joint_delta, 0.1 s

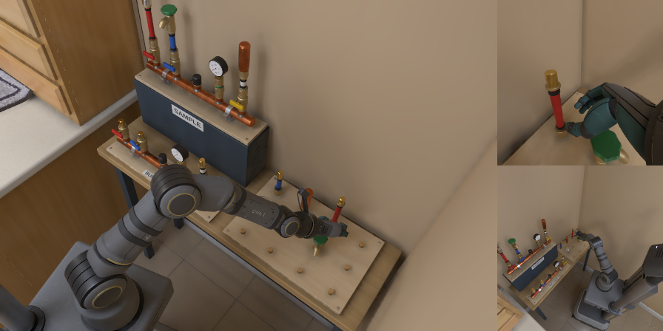R joints 30 45 -20 93 -12 -9 85, 498 -435 80, 68 -6 -73, -9 -100 -1, 28, tips 13 19 104, 18 60 106, 4 59 105. Torso joints 571. Base. Camera -172 -410 1105, 58 21 -78, 38 -92 4

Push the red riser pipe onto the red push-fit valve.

R478546485459527503505500t500500500i501500500m500500500 B500500500
